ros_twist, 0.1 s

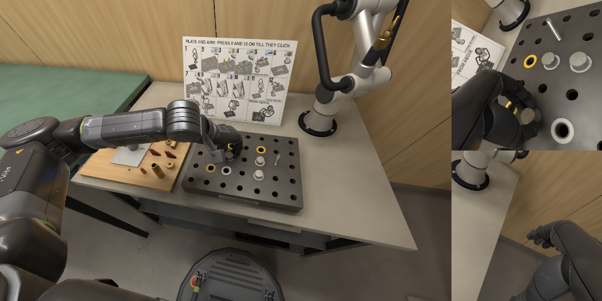R 348 -422 241, 0 0 -100, 99 -17 0, 96, tips 15 -12 123, 21 106 124, 4 106 125, -13 107 122, -28 104 102. L 445 81 65, 0 1 -100, -73 68 1, 17, tips 15 -32 124, 24 -63 125, 6 -65 125, -10 -43 56, -22 -42 51. Base. Head 12 44. Camera 153 16 494, 58 15 -80, 20 -98 -4

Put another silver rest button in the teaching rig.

right_twist: {linear: {x: 0.000, y: 0.000, z: 0.000}, angular: {x: 0.00, y: 0.00, z: 0.00}}
right_gripper: {position: 0.096}
right_thumb: {thumb_x: 0.000, thumb_y: 0.000, thumb_z: 0.000}
right_index: {index_x: 0.000, index_y: 0.000, index_z: 0.000}
right_middle: {middle_x: 0.000, middle_y: 0.000, middle_z: 0.000}
right_ring: {ring_x: 0.000, ring_y: 0.000, ring_z: 0.000}
right_little: {little_x: 0.000, little_y: 0.000, little_z: 0.000}
left_twist: {linear: {x: -0.004, y: -0.002, z: 0.006}, angular: {x: 0.00, y: 0.00, z: 0.00}}
left_gripper: {position: 0.002}
left_thumb: {thumb_x: -0.012, thumb_y: 0.044, thumb_z: 0.026}
left_index: {index_x: 0.004, index_y: -0.006, index_z: 0.013}
left_middle: {middle_x: 0.001, middle_y: -0.019, middle_z: 0.016}
left_ring: {ring_x: 0.000, ring_y: 0.000, ring_z: 0.000}
left_little: {little_x: 0.000, little_y: 0.000, little_z: 0.000}
cmd_vel: {linear: {x: 0.000, y: 0.000}, angular: {z: 0.00}}
head: {pan: 0.00, tilt: 0.00}
